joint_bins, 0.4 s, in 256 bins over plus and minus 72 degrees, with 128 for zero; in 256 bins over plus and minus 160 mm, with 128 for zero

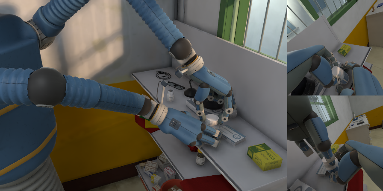R joints 92 -17 54 63 32 53 -3, 839 321 51, 47 67 -57, 82 -58 0, 57, tips 27 32 198, 42 115 200, 12 115 199, -19 69 90. L joints 132 4 2 87 -59 -15 67, 844 329 124, -1 1 -100, -96 -27 0, 44, tips 26 -39 198, 42 -108 199, 11 -110 199, -18 -66 95. Torso joints 366. Camera 968 -629 710, -36 81 -46, 92 40 -2

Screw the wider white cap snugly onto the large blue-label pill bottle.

128 128 128 128 128 128 128 70 128 128 128 128 128 128 128 128 128 128 128 128 122 158 154 123 134 122 63 49 128 128 128 128 128 128 128 128 128 128 126 125 128
